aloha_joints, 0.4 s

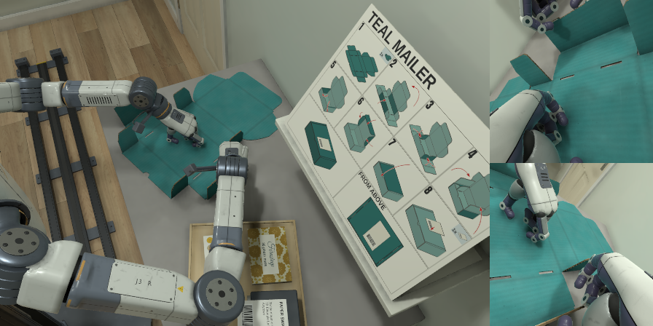R joints 55 45 -73 93 69 -40 -6, 587 -131 64, 9 9 -99, 65 75 12, 24, tips 20 21 105, 16 76 108, 6 44 75, -10 40 67, -21 39 60. L joints 40 26 -55 83 56 -55 -16, 571 55 -1, 1 -1 -100, -56 83 -1, 27, tips 16 -18 106, 17 -76 107, 6 -44 74, -10 -40 66, -21 -39 60. Torso joints 747. Base. Camera 169 -659 1096, 37 41 -83, 74 -67 0
[0.705, 0.450, -0.956, 1.455, 0.971, -0.955, -0.278, 0.28, 0.016, -0.018, 0.106, 0.017, -0.076, 0.107, 0.006, -0.044, 0.074, -0.010, -0.040, 0.066, -0.021, -0.039, 0.060, 0.966, 0.780, -1.267, 1.617, 1.209, -0.690, -0.097, 0.25, 0.020, 0.021, 0.105, 0.016, 0.076, 0.108, 0.006, 0.044, 0.075, -0.010, 0.040, 0.067, -0.021, 0.039, 0.060, 0.747, 0.000, 0.000, 0.000]

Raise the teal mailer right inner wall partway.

[0.695, 0.439, -0.963, 1.419, 0.978, -0.937, -0.302, 0.29, 0.016, -0.017, 0.107, 0.016, -0.078, 0.109, 0.006, -0.044, 0.074, -0.010, -0.040, 0.067, -0.021, -0.039, 0.060, 0.958, 0.702, -1.276, 1.606, 1.105, -0.703, 0.005, 0.28, 0.019, 0.017, 0.106, 0.016, 0.077, 0.108, 0.006, 0.044, 0.075, -0.010, 0.040, 0.067, -0.021, 0.039, 0.060, 0.747, 0.000, 0.000, -0.001]
